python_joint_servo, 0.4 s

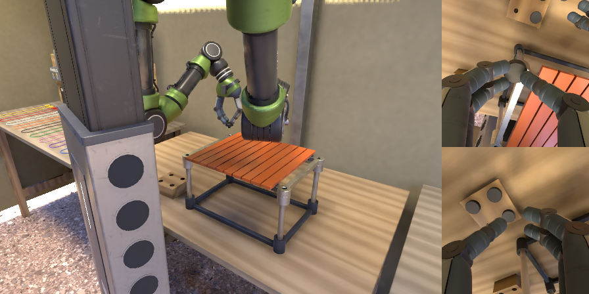R joints -40 25 73 28 -70 135, 492 188 133, -2 0 -100, -13 -99 0, 19, tips 0 -19 145, 12 18 146, -12 18 147. L joints 16 -12 137 42 -109 122, 366 226 243, 2 1 -100, 46 -89 0, 11, tips 0 14 144, 12 -15 146, -12 -14 146. Torso joints 686. Base. Camera -251 -594 557, 53 76 -38, 81 -58 -1
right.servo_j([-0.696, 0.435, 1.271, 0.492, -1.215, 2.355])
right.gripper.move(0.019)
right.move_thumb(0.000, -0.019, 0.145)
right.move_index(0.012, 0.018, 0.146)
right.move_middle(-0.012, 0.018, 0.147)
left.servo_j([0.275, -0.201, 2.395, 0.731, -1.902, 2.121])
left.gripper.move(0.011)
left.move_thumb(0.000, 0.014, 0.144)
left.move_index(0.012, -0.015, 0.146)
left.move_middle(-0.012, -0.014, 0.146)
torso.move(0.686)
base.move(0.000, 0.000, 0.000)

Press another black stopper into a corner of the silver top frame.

right.servo_j([-0.745, 0.539, 0.919, 0.472, -0.907, 2.369])
right.move_middle(-0.012, 0.018, 0.146)
left.servo_j([0.193, -0.234, 2.435, 0.714, -1.893, 2.176])
left.gripper.move(0.000)
left.move_thumb(0.000, 0.003, 0.139)
left.move_index(0.012, -0.005, 0.142)
left.move_middle(-0.012, -0.004, 0.142)
